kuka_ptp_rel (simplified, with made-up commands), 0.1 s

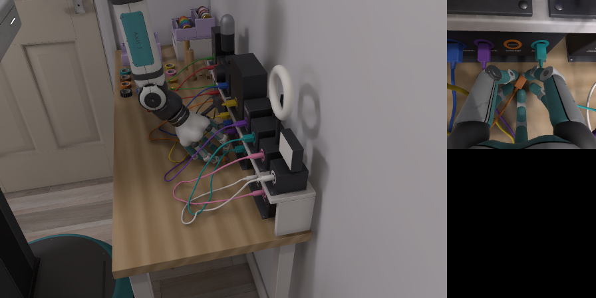R joints 5 67 108 1 -33 138, 630 -55 32, 61 -7 -79, -66 -60 -46, 30, tips 0 -24 147, 22 -7 146, 14 19 146, -13 17 145, -22 -8 146. Torso joints 820. Base. Camera 469 -896 682, 16 78 -60, 97 -22 -2

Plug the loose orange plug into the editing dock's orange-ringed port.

PTP_REL {A1 -0.01, A2 0.20, A3 -0.16, A4 0.02, A5 -0.03, A6 0.00}
GRIP(30.8)
